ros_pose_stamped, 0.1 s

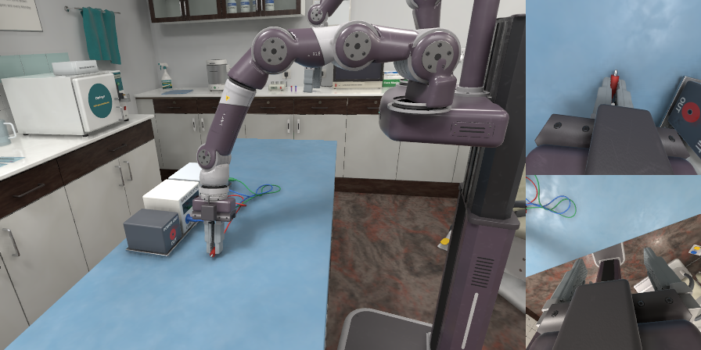R 395 -143 332, 6 0 -100, 0 -100 0, 94. L 480 427 19, -5 25 -97, 98 19 0, 11. Base. Camera 86 1001 482, 38 -85 -37, -92 -39 -4
right_pose: {position: {x: 0.3949, y: -0.1427, z: 0.3319}, orientation: {x: 1.000, y: 0.000, z: 0.031, w: 0.002}}
right_gripper: {position: 0.0940}
left_pose: {position: {x: 0.4805, y: 0.4271, z: 0.0192}, orientation: {x: -0.630, y: -0.766, z: -0.081, w: 0.102}}
left_gripper: {position: 0.0113}
base: {forward: 0.0000, left: 0.0000, turn_left: 0.000}

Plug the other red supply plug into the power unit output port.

right_pose: {position: {x: 0.3947, y: -0.1427, z: 0.3320}, orientation: {x: 1.000, y: 0.000, z: 0.031, w: 0.002}}
left_pose: {position: {x: 0.4840, y: 0.4285, z: 0.0279}, orientation: {x: -0.695, y: -0.708, z: -0.089, w: 0.094}}
left_gripper: {position: 0.0000}
